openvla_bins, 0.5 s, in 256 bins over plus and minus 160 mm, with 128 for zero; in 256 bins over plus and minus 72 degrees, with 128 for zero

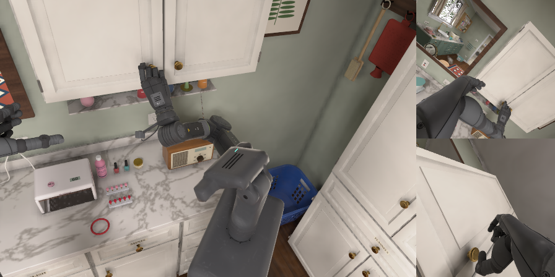R -191 -217 968, -19 -78 59, -28 -54 -80, 31, tips 16 16 107, 16 79 107, 6 44 74, -10 40 66, -22 39 59. L -307 -25 525, 53 -42 74, 82 46 -33, 96, tips 15 12 123, 21 -106 124, 4 -106 125, -13 -107 122, -28 -104 102. Camera 1154, 10 -71 -70

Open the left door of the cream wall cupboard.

137 137 137 144 158 152 81 128 128 128 128 128 128 128 128 128 128 128 128 128 128 128 128 128 128 128 128 128 255 128 128 128 128 128 128 128 128 128 128 128 128 128 128 128
